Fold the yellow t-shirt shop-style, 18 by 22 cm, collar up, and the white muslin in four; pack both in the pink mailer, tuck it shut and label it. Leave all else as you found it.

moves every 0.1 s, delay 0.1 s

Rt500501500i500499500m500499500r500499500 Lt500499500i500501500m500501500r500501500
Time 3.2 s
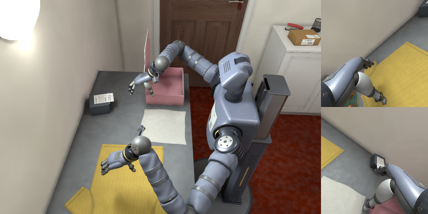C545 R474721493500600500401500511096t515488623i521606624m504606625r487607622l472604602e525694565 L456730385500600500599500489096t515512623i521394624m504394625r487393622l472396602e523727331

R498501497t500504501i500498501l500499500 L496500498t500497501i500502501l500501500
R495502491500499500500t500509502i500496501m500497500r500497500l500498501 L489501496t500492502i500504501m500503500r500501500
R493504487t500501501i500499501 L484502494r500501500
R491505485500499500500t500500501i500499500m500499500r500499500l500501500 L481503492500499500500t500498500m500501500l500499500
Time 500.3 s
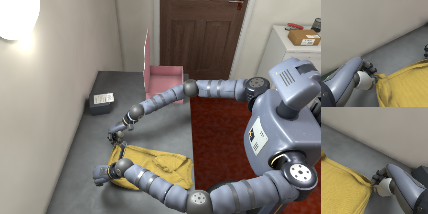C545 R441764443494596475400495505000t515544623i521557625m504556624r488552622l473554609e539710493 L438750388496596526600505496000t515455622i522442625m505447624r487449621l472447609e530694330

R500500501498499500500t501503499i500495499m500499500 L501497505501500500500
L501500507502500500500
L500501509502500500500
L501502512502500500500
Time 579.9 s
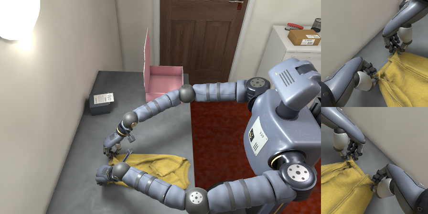C545 R442760422502599487405498470002t517542622i520559625m505558625r487554622l472556609e532705477 L441760391504599513592501461000t516457622i521442625m504443624r487446622l473444609e530703336

R504486499500500502500t500512495m500495498r500498500 L503486500500500502500
R505487499 L504487500501500502500i500510497
R505487500500500502500i499489496l500499500 L505487500500500502500
R505487500500500503500m500495498 L506487500500500502500t501489496m501503499
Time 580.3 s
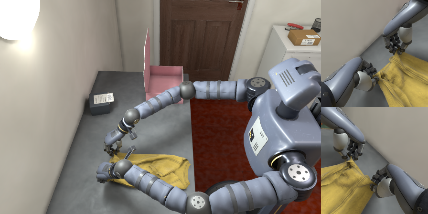C545 R443755421500599487405496470001t517542623i521559625m504558625r487553622l472555609e532703481 L443754391501599513592504462000t516457622i521442625m504443624r487446622l473444609e531701332

R506488500500500503500 L506488500500500503500r500501500l500501500
R507489499500500503500 L507489499500500504500
R507489500500500504500 L508489499501500504500e503493484
R508490500500500504500 L508490499501500504500m500504499
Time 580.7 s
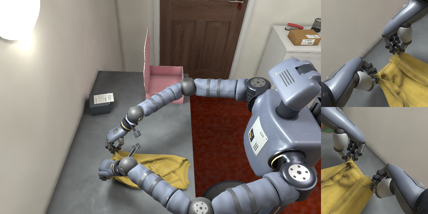C545 R446749421495599487405491470001t517542623i520559625m504558625r487553622l472554609e533702485 L445749391496599513592509462000t516457622i521442625m504443624r487447622l472445609e532699326

R508491499500500504500 L508491500500500504500
R508493499500500504500 L508493500500500503500t501489496
R505496500e502496507 L505495500i499511496r500501500
Ll500501500
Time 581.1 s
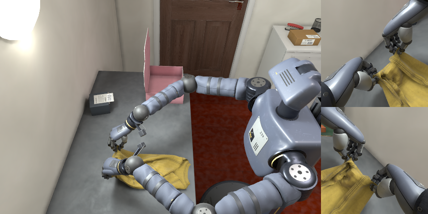C545 R449746421488598487406485470001t517542623i520559625m504558625r487553622l472554609e535701491 L448745391491599514591514462000t516457622i521442625m504444625r487447622l473445609e533696320

Lt501488495
Lm500504498
hold
hold
R504495500500500502500 L504496499500500502500
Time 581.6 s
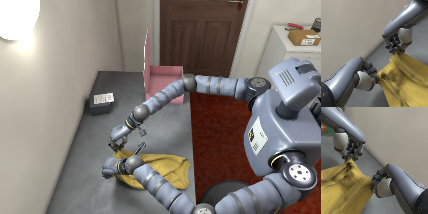C545 R449746421489599487406485470001t517542623i520559625m504558625r487553622l472554609e535700491 L448745391491599514591514462000t516457622i521442626m504444625r487448622l472446609e533696319

R508491500500500504500 L508492499500500504500
R510489500500500504500 L511490499500500504500
R511489499500500504500 L511489500500500504500
R511490499500500504500 L511490499500500505500
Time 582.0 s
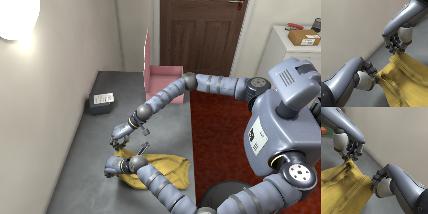C545 R451743421484598487406481470001t517542623i520559625m504558625r487553622l472554609e537700494 L451743390486598514591518462000t516457622i521442626m504444625r487448622l472446609e535696315

R511491500501500504500 L512490499501500505500
R512491500501500505500 L512491499501500504500e505496488
R513491499500500505500 L513491499500500504500
R514492500500500505500 L514492500500501505500
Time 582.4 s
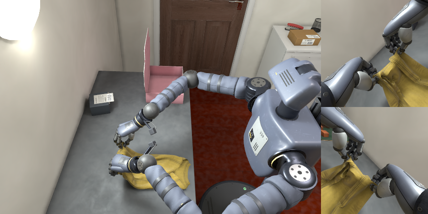C545 R456738421478597488408475470001t517542622i520559625m504558625r487553622l472554609e539699499 L456738390479597514589525462000t516457622i521442626m504444625r487448622l472446609e537695310

R514493500500499505500 L514493500500501505500
R514494499501499505500 L514494499500500505500
R515494499501500505500 L515493499500500505500
R516493499500500505500 L516494498501500505500
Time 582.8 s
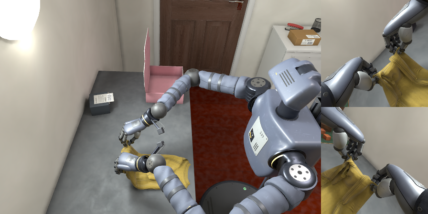C545 R462735421470595488410468469001t517542622i520559625m504558625r487553622l472554609e542700503 L461735390472595514587532462000t516457622i521442626m504444625r487448622l472446609e540695305

R517493499500500505500e506501508 L517494499501500506500
R517494499500500506500e506500508 L517495499500500506500
R518495499500500506500 L517494499500500506500t501489496
R518496499500500506500 L518495499500500505500
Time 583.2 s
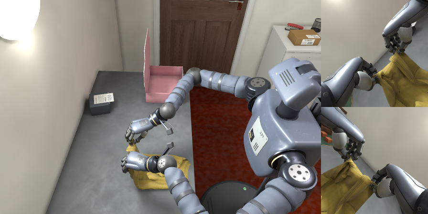C545 R469732421462592488413460470001t517542622i520559625m504558625r487553622l472554609e544701507 L468732389463592515584539462000t516457622i521442626m504444625r487448622l472446609e543697300

R518496499501500506500 L519496500500500505500
R518496499501500506500 L518497499500500506500
R519498499500500505500 L518498499501500506500e508506491
R519499498500500505500 L518499498501500506500t501489495e508506492
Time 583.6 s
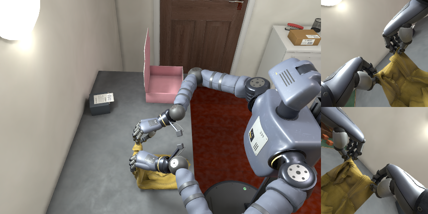C545 R476730420454588489418452469001t517542622i520559625m504558625r487553622l472554609e547704510 L476730389456588515580547462000t516456622i521442626m504444625r487448622l472446609e547700297

R518500499501500506500 L519501499500500506500e507507494
R518502499501500506500 L519502499500500506500
R518503499500500506500 L519503499500500505500
R519505499500500506500 L519504499500500505500
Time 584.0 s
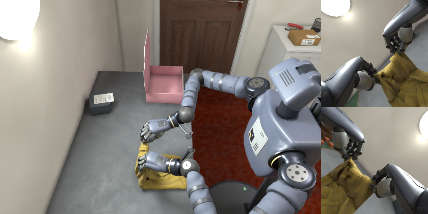C545 R484730420446584489422446469001t517542622i520559625m504558625r487553622l472554609e550707512 L484730389447584516575554462000t516456622i521442626m504444625r487448622l472446609e550703293

R519506499500500506500e506508502 L518505499500500506500
R519506498501500506500 L518506499500500506500t501489496
R518506498501500505500 L518507499500500506500
R518507498500500505500 L518508499501500505500
